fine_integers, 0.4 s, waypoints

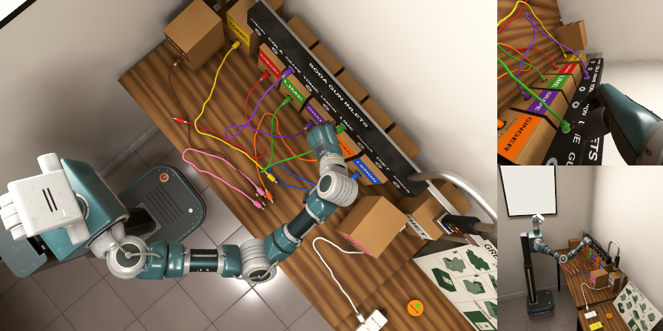R 681 -249 319, 67 3 -75, -4 100 0, 13, tips 17 27 124, 15 67 125, 6 43 71, -10 41 64, -21 40 57. Base. Camera 390 -240 1338, 6 6 -100, 77 -63 1
68109,-24876,31929,-522,24116,212,1321,1703,2672,12414,1545,6663,12517,637,4323,7079,-975,4063,6356,-2150,3997,5698,0,0,0

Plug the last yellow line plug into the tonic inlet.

67289,-24152,32910,-485,24060,275,1424,1569,2563,12413,1527,6786,12518,639,4322,7325,-974,4042,6599,-2126,4004,5707,28,-1,4
